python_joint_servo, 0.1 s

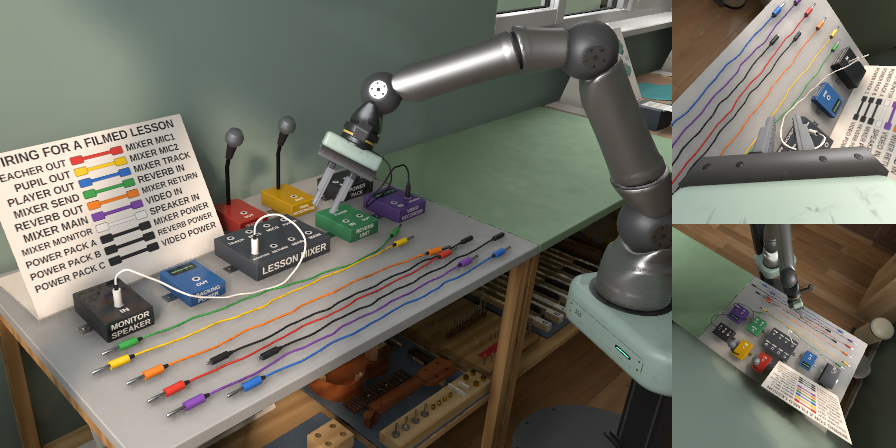R joints 12 24 -9 87 30 47 72, 661 -137 187, 50 16 -85, 84 -34 42, 24. Torso joints 328. Base. Camera 994 938 687, -28 -86 -43, -95 30 3
arm.servo_j([0.216, 0.423, -0.150, 1.515, 0.531, 0.824, 1.253])
arm.gripper.move(0.024)
torso.move(0.328)
base.move(0.000, 0.000, 0.000)

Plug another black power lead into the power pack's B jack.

arm.servo_j([0.175, 0.496, -0.142, 1.415, 0.594, 0.828, 1.407])
